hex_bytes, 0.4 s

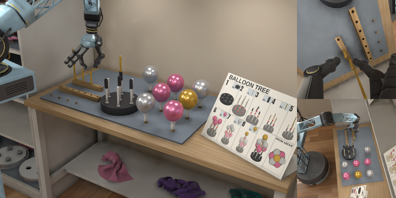R -315 759 2034, -9 99 -5, -88 -11 -46, 36, tips 0 -30 176, 30 125 157, 0 29 178, -30 124 157. Camera 910, 0 43 90, 100 0 0

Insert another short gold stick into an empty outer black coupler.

7FB7F484A800800800C5180081F7FE800800800800800800800800800
